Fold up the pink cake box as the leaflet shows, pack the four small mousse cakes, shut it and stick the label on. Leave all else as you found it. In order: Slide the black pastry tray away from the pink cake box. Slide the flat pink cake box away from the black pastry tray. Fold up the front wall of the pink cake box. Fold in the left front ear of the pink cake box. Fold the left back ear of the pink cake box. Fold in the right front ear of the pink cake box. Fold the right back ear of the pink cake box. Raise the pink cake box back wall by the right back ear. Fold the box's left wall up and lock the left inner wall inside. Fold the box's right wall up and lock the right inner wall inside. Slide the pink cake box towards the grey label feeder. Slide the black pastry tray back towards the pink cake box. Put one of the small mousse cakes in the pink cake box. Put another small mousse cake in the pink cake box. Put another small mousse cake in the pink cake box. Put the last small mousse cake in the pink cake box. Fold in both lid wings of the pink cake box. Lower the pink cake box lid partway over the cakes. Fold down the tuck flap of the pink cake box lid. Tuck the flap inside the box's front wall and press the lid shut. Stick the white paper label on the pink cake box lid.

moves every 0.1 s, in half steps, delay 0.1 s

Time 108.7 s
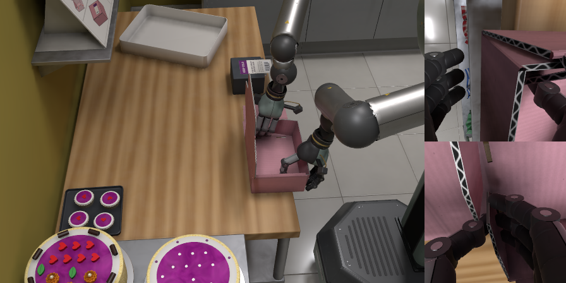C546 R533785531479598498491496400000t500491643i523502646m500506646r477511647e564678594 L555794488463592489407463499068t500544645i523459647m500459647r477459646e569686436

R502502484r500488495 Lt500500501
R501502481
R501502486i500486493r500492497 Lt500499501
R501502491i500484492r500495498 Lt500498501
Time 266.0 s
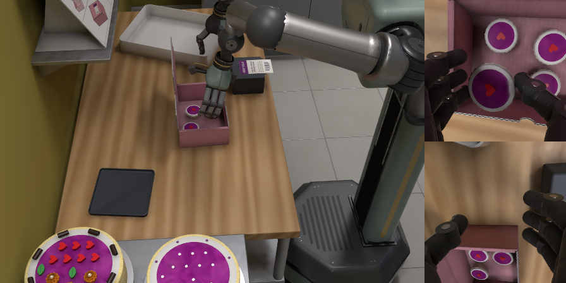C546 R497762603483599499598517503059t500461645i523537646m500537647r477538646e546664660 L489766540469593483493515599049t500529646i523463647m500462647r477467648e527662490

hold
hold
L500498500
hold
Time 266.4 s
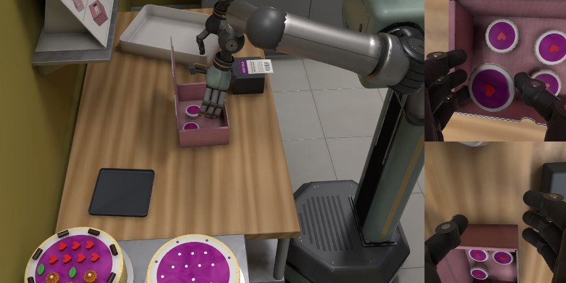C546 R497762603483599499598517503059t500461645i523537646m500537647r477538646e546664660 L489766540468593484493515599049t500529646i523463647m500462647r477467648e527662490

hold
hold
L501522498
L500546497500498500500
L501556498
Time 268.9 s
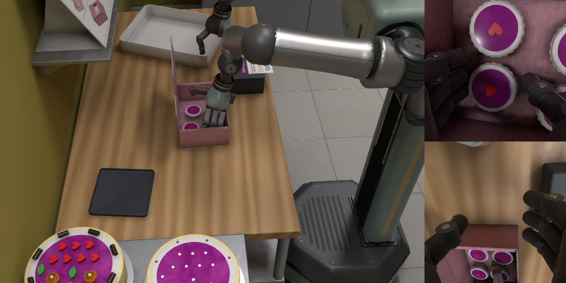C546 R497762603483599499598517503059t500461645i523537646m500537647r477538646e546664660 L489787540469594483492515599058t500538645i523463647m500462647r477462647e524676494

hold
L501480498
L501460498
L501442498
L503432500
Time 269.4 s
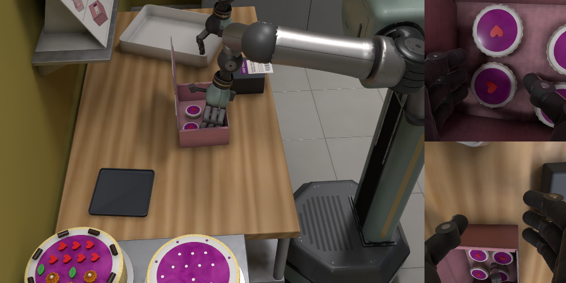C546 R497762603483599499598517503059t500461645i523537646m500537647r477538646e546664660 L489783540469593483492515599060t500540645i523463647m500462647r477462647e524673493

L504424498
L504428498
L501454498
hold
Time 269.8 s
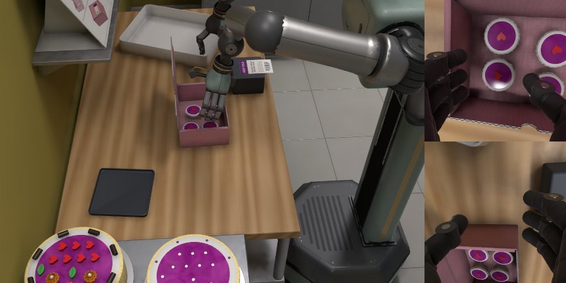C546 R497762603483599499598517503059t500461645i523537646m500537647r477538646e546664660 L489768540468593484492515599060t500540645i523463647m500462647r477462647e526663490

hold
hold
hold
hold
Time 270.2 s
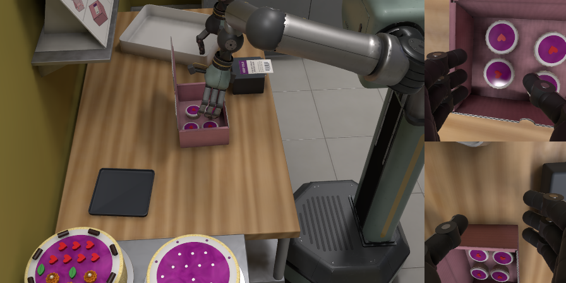C546 R497762603483599499598517503059t500461645i523537646m500537647r477538646e546664660 L489766540469594483492515599060t500540645i523463647m500462647r477462647e526662490

hold
L504498495
hold
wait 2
R482456477500500503500t500504500i500497500m500496500r500497500 L496464475513466502500t500496500i500504500m500503500r500504499e510466480
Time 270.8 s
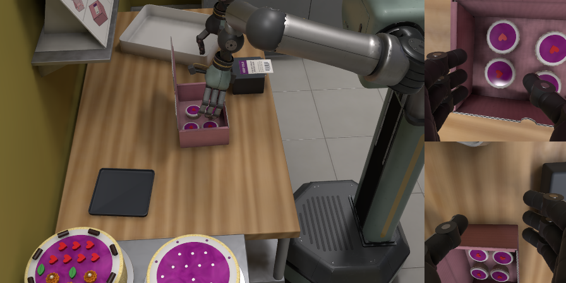C546 R497762603483599499598517503059t500461645i523537646m500537647r477538646e546664660 L489766539469594483492515599060t500540645i523463647m500462647r477462647e526662489

R461416455499500504500t500507500i500493500m500493500r500493500 L491428451525430503500t500493500i500507500m500507500r500507499e521432454
R455396440498498503500t500510500i500490500m500490500r500490500 L491414437530418502500t500490500i500510500m500510500r500510500e524434436
R456402441t500512500i500489500m500489500r500489500e483442445 L493418438530420502500t500488500i500511500m500511500r500511500e527446433
R451414452500498503500t500503500i500499500m500498500r500499500e485440439 L491416441530418502500t500498500i500501500m500501500r500501500e530452431
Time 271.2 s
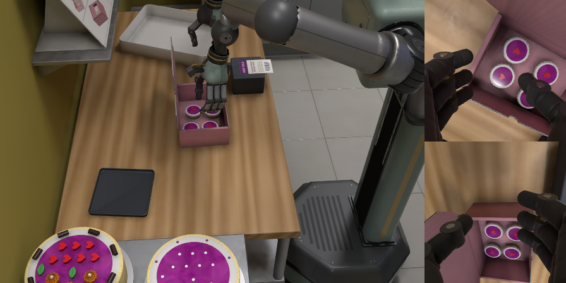C546 R488745594481598498598519504045t500468645i523530647m500530647r477530646e543657654 L487752530475596486447498585045t500533645i523470647m500469647r477470647e530651480

R447430461500498503500t500510497i500495499m500495499r500496499e484454444 L490418446530418502500t500494498i500503499m500503499r500503499e527468428
R441454472499498502500t500502500i500498500m500497500r500498500e478478449 L485426449529422501500t500497500i500503500m500503500r500503500e525478434
R434478482t500503500i500496500m500496500r500496500e474496451 L477438454526428502500t500495500i500505500m500505500r500505500e524478453
R430498491499500502500t500501501i500497501r500497501e471506454 L459464468520442502500m500504500e510494480
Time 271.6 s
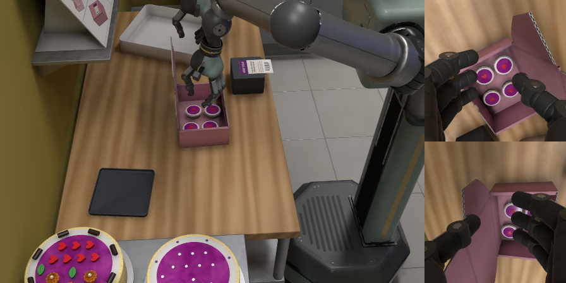C546 R475732587480598497598520505032t500475644i523525646m500525646r477526646e540647642 L484735518479598494409483538035t500527645i523475647m500474646r477474646e537643465

R434504496t500505499i500498500m500497499r500498500 L442488485516454502500t500497500i500501500m500501500r500501500e490516503
R458504499t500513496i500494498m500493498r500495498 L431502492514460501500t500499500i500501500m500501500r500501500e480526518
R487500501t500500501i500499500m500500501r500499500 L435506495513466499500t500498500i500501500
R503498500500500503500m500502501 L461502496509478501500t500499500m500501500
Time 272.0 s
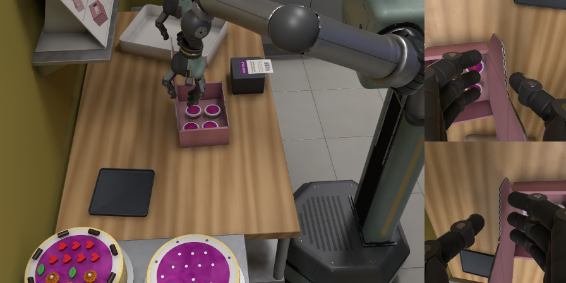C546 R463733586480598497598520505021t500481643i523521646m500520645r477522645e535648634 L470733515480598499402480501030t500524645i523477647m500476646r477477646e537644463

Rt500494502m500503501r500501501 Lt500500501
L503496500t500501500
hold
R501502498 L501504498
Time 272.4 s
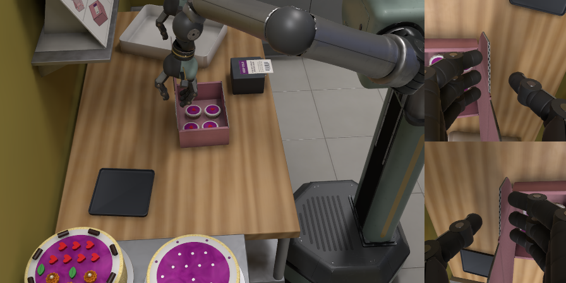C546 R464733586479598497598521505029t500476645i523522647m500522647r477523646e535648634 L467733515480598501402480495029t500524645i523478647m500477646r477477646e535646464

R500520497499500494500 L498522499499500494500
R499538494500500490500 L498538499500500490500
R502548494501500488500 L500546500500500490500
R505546496501498491500 L503546500500500493500
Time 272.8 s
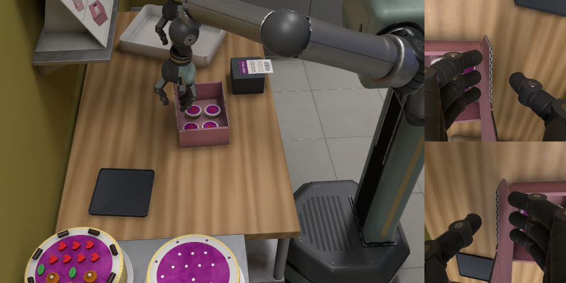C546 R463739585484599497598517505029t500476645i523522647m500522647r477523646e533650632 L466739515484599501401484495029t500524645i523478647m500477646r477477646e533649466

R507544497500498493500 L508546499500500493500
R507540500499500494500 L510540500500500493500
R506524499 L507524500
R504508501501500498500 L503508500
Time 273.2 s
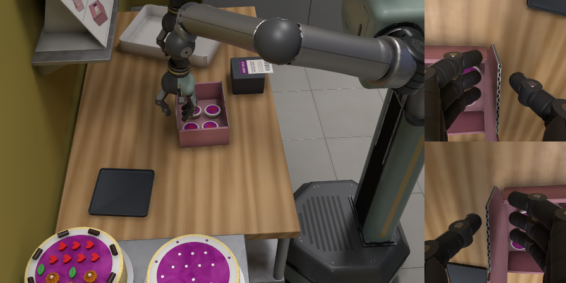C546 R464747585489599497599511506029t500476645i523522647m500522647r477523646e530655630 L467748515489599500401489495029t500525645i523478647m500477646r477477646e530655468

hold
hold
hold
hold
L502498501
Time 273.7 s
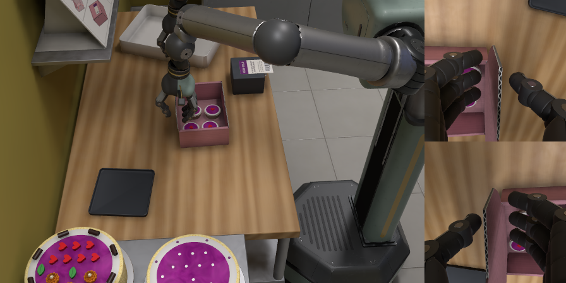C546 R465749585490599498599511506029t500476645i523522647m500522647r477523646e529656630 L467749515490599501401490495029t500525645i523478647m500477646r477477646e530656468

hold
hold
hold
R504498498t500504500i500496500m500496500r500497500 L506498499t500497500i500503500m500503500r500503500
R506498499t500505500i500495500m500495500r500496500 L507498500t500495500i500505500m500504500r500504500
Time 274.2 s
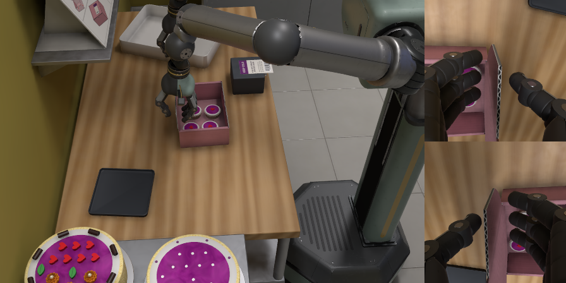C546 R464749585490599498599511506029t500476645i523522647m500522647r477523646e529656630 L467749515490599501401490495029t500525645i523478647m500477646r477477646e530656468

R507498500t500505500i500495500m500495500r500496500 L508498499i500505500m500504500r500504500
R510498500t500505500i500495500m500495500r500496500 L508498499t500495500i500505500m500504500r500504500
R510498500t500505500i500495500m500495500r500496500 L507498500t500495500i500505500m500504500r500504500
R507498500t500505500i500495500m500495500r500496500 L507498500t500495500i500505500m500504500r500504500
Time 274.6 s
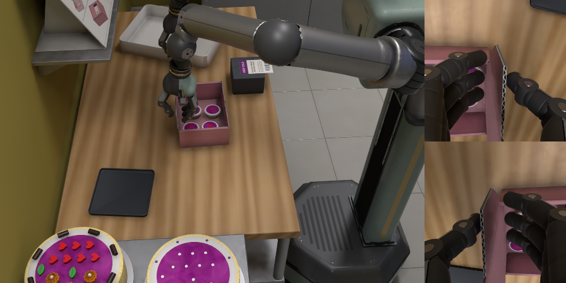C546 R465749585490599498599511506019t500481645i523517647m500517647r477519646e530656630 L468749515490599501401490495020t500520645i523483647m500481646r477482646e530655467

R507498500t500501500i500495500m500495500r500496500 L508498499t500495500i500505500m500504500r500504500
R510498500499506502500t500499500i500495500m500495500r500496500 L510500500502496501500t500495500i500505500m500504500r500504500
R517500497496526502500i500495500m500495500r500496500 L516500502504474501500t500495500i500505500m500504500r500505500
R522502496494550501500i500495500m500494500r500496501 L522500504506450502500t500495500i500505500m500504500r500505500
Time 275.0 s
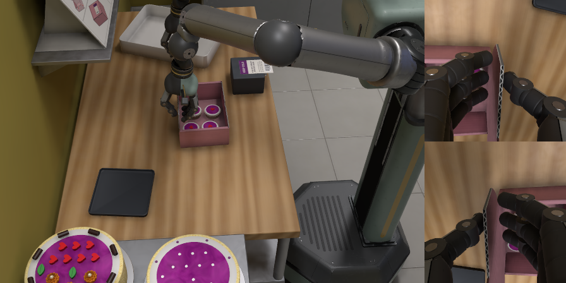C546 R467749585489599497599511504011t500483645i523511647m500511647r477514646e530656632 L470749515489599501401490493010t500514645i523489647m500486646r477486646e530655466

R524502495492562501500i500494500m500494500r500496501 L525502506506438502500t500500501i500505500m500504500r500505500
R525502493492562501500i500496500r500495500e502510511 L524502508506436502500t500501500i500504500m500505500r500505500
R524502490492562501500r500493500 L522502511508438503500i500503500m500505500r500500499e497510498
R523502489492562501500t500507498i500498499m500498499r500497499 L521504512508438503500m500505500r500500499e502492504
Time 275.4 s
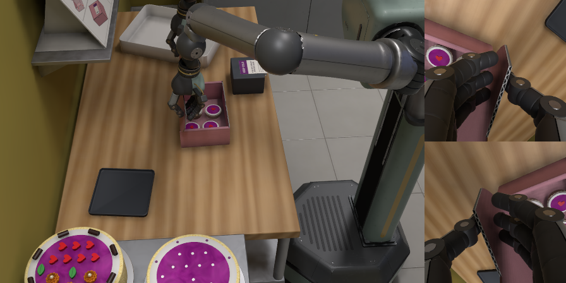C546 R471749584487599497592511463006t500481646i523505647m500505647r477509647e531658636 L474749516488599500412490453005t500514646i523494647m500491646r477489647e530658463

R522502486490562503500t500515494i500495497m500495497r500495496e500498500 L520504517509438504500t500493498i500502499m500501500r500504499e500494507
R520502482490564503500t500522491i500492496m500492496r500491495e500496497 L519504519509436504500t500484493i500506497m500503497r500509497e496506505
R520502480488562503500t500522490i500492496m500491496r500489495e497504498 L518504520511436505500t500477489i500509495m500507496r500513495e497500510
R519502477486562505500i500494497m500491496r500488495 L518504520510438507500t500477488i500509496m500507496r500512495e498498513
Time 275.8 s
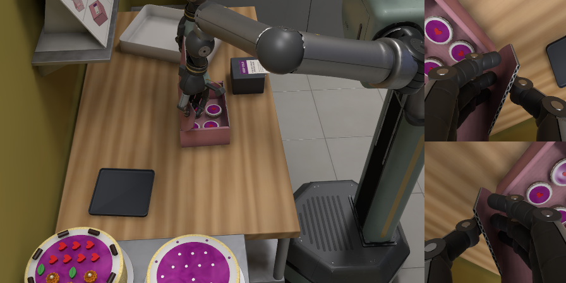C546 R475750582484599498565509424000t500485644i523500644m500502645r477508646e532658637 L478750519485599500444491418001t500514646i523497646m500495646r477490647e531657462

R516502477488562506500i500495498m500489495 L516502522510438507500t500480490m500508497e495508511
R516504477487562508500r500491496 L515504523511438508500e493512510
R516506477486558512500m500490495 L515506523512442514500e498498513
R520510480485552517500i500494497 L519510521510448520500i500508496r500509496e498496513
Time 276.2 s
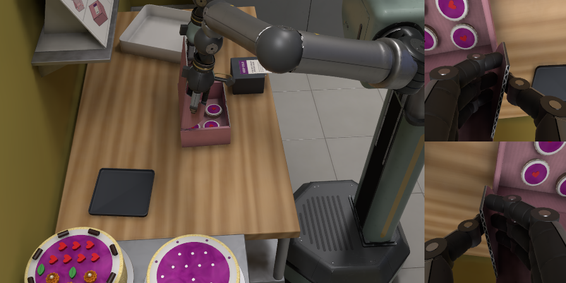C546 R479751578479598498523503403000t500486644i523499644m500502645r477505646e531660638 L481751524480598499488497401000t500511644i523499645m500496645r477493646e530657464

R531524488487536535500 L530524517509464536500e497504508
R542538493490518555500 L542538513503482554500
R548550498493504561500r500494497 L547550507498496560500
R542556501497496562500 L542556503495502561500
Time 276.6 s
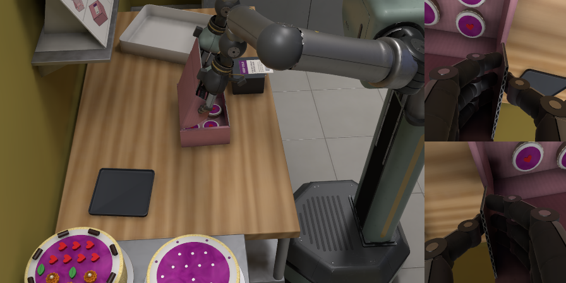C546 R484755575455589499495496400000t500486644i523499644m500501645r477505645e532664642 L486755527455589496516503401000t500511644i523499645m500496645r477493646e530657466

R533556502502492558500e475578480 L532558501493506557500m500507496r500507497e479532631
R526552502504490552500e472582467 L523554499490508547500e488538657
R516526499506490529500e485540477 L512530497490508525500i500510495e498522598
R506504499511490505500i500492496m500490495e497498493 L505508496490508503500e503492527
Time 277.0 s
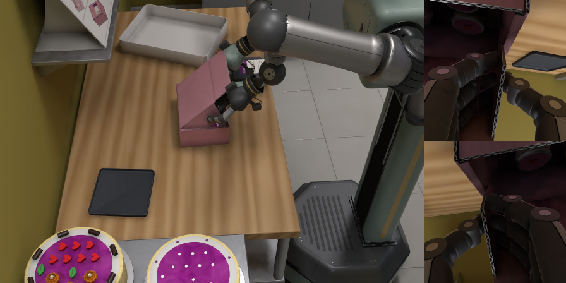C546 R491766576422563496501495400000t500486644i523499644m500502645r477504645e528679639 L493765527422563495510504401000t500511644i523497645m500496645r477494645e526663491

R502494497t500515493i500493496m500491496r500496499 L501498496t500481491i500512494r500505499e504482495
Rt500517492i500491495m500490495 L501498496498500496500t500482491i500514493m500508496
Rt500518492i500490495
Rm500489495
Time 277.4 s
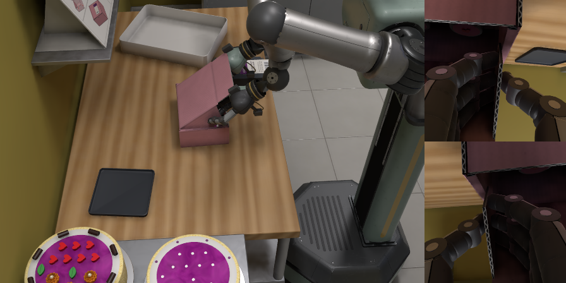C546 R491766576421561495506499400000t500486644i523501645m500502645r477504645e528679639 L493766527421561495506501400000t500510644i523496646m500495645r477494646e527662495

Rt500513494i500492496m500492496r500497499
R504496498t500504499i500497499m500497499r500499500
Rt500499500i500501500m500500499r500501500
Rm500501500
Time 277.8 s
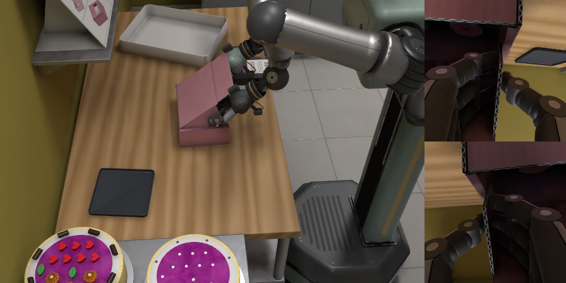C546 R491766576421561495506499400000t500486645i523501645m500502646r477504646e528679639 L493766527421561495506500400000t500510644i523496646m500495645r477494646e527662495

Rt500499499 Li500515492
Ri500501500m500501500r500501500
Rt500497500i500503500m500503500r500503500
Rt500493500i500510500m500509500r500510500
Rt500489500i500514500m500514500r500514500
Rt500488501i500515501m500518501r500516501
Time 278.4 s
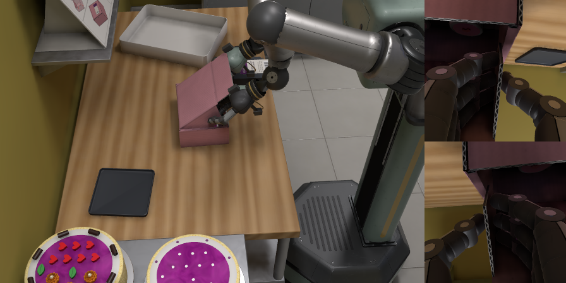C546 R491766577421561495506500400007t500482644i523506645m500507646r477508646e528679639 L493766527421561495506500400000t500510644i523496646m500495645r477494646e527662495

Rt500487500i500517501m500517501r500515501 Li500516491r500504498
Rt500487500i500516501m500515501r500514501
Rt500487500i500515500m500513500r500513500
Rt500487500i500514500m500512500r500512500
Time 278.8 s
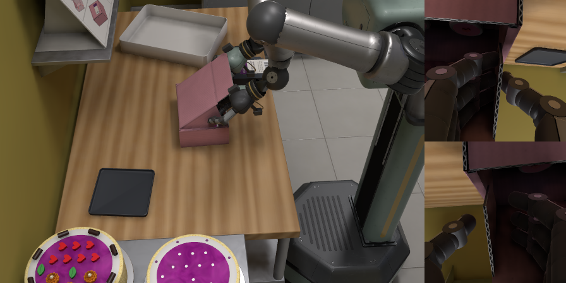C546 R491766577421561495506500400041t500468645i523525646m500526647r477526647e528679639 L493766527421561495506500400000t500510644i523496646m500495645r477494646e527662495

Rt500487500i500513500m500512500r500512500
Rt500487500i500512500m500512500r500512500
Rt500487500i500512500m500512500r500512500
Rt500488500i500512500m500512500r500512500
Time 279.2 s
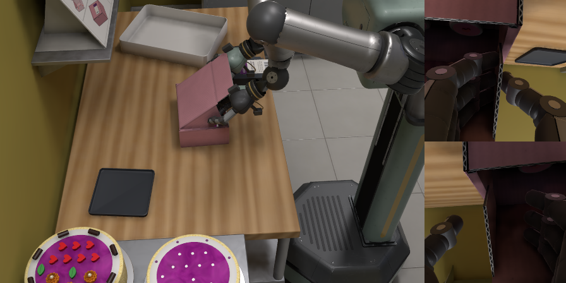C546 R491766577421561495506500400070t500453645i523541647m500541647r477541647e528679639 L493766527421561495506501400000t500510644i523496646m500495645r477494646e527662495

Rt500487500i500512500m500512500r500512500 Lt500483492i500517491m500509496
Rt500488500i500511500m500512500r500511500
Rt500488500i500511500m500511500r500511500
Rt500488500i500511500m500511500r500511500
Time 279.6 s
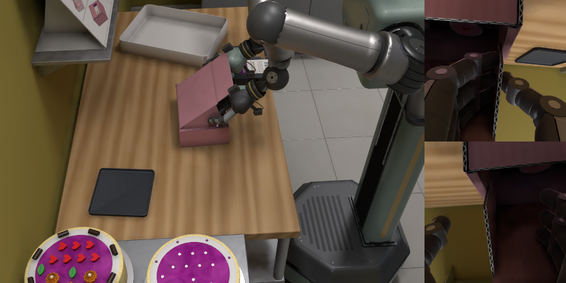C546 R491766577421561495506500400099t500439645i523555647m500556647r477555647e528679639 L493766527421561495506501400000t500511644i523496646m500495645r477494646e527662495

Rt500491501i500510500m500510500r500510500
Ri500511500m500510500 Li500517490r500503499
Rt500496500i500508500m500507500r500507500
Rt500497499m500504500r500506500
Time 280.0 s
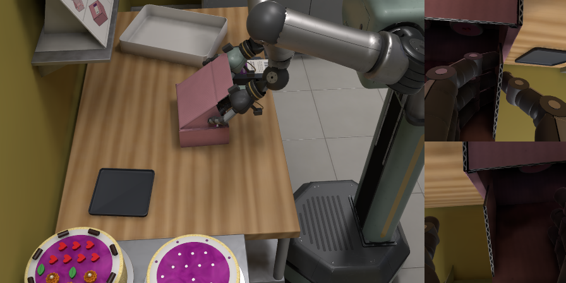C546 R491766577421561495506500400125t500427646i523570647m500570647r477568647e528679639 L493766527421561495506501400000t500511644i523496646m500495645r477494646e527662495

hold
hold
R504496498
hold
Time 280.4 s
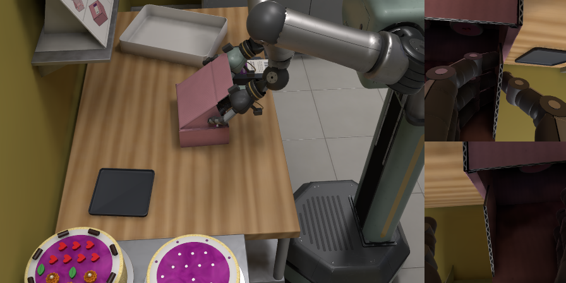C546 R491766577421561495506500400126t500425645i523574647m500574647r477574647e528679639 L493766527421561495506501400000t500511644i523496645m500495645r477494646e527662495

R507496497501500498500
R524490498500500493500 Li500518489
R543482499499500487500e494468481
R549478501501500481500e500440480
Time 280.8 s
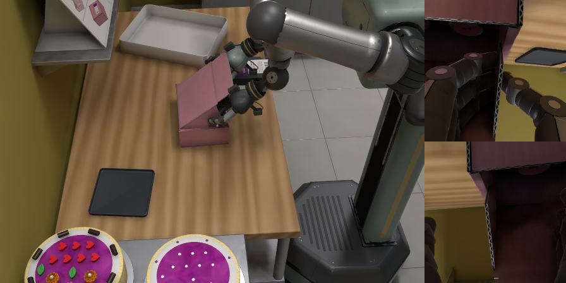C546 R495765577423564495506499400126t500424645i523574647m500574647r477574647e528678638 L493766527421561495506501400000t500511644i523496645m500495645r477494646e527662495

R546480501503500475500e509434491
R543486502504500471500e516452512
R541486505502500467500
R529490521503500472500 Lt500484492i500519489r500502500
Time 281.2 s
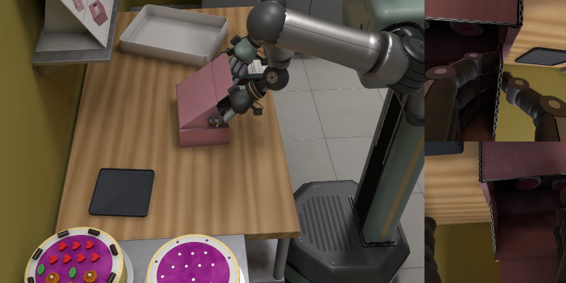C546 R504762578437578496506500400126t500424645i523574647m500574647r477574647e529666636 L493766527421561495506501400000t500511644i523496645m500495645r477494646e527662495

R516492539502500480500
R506494554500502483500
R501492567501502481500
R494492580501500478500
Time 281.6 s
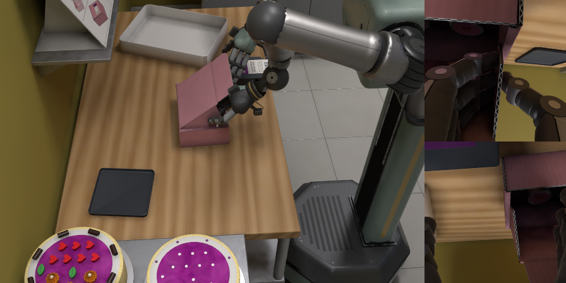C546 R508760585449586497506500400126t500424645i523574647m500574647r477574647e538664651 L493766527421561495506501400000t500511644i523496645m500495645r477494646e527662495

R491486580505496476500e574504576
R481454550519476477500e533462516
R470420510534452480500e493428465
R462404487540442482500e477410436
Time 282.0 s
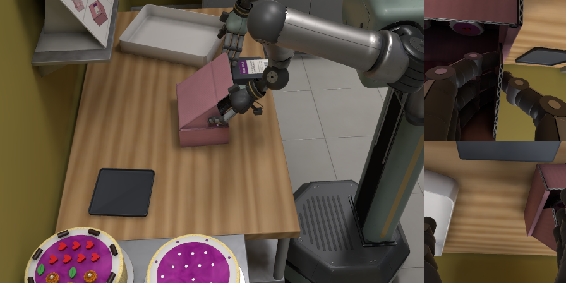C546 R505754601466594500519507402126t500424645i523574647m500574647r477574647e552663665 L493766527421561495507500400000t500511644i523496645m500495645r477494646e527662495

R463404483540440482500e479402420
R464410479538440481500e484400409
R465422470535438483500e488414405
R466448448525434486500e484446417
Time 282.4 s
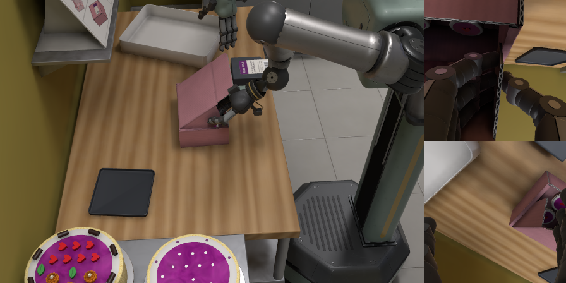C546 R496734597476596514562526426126t500424645i523574647m500574647r477574647e548642649 L493766527421561495506500400000t500511644i523496645m500495645r477494646e527662495

R464472424512432487500e474476430
R465494405502430487500e467496437
R469508393498430486500e459514441
R475512391497432488500 Lt500484493i500520488
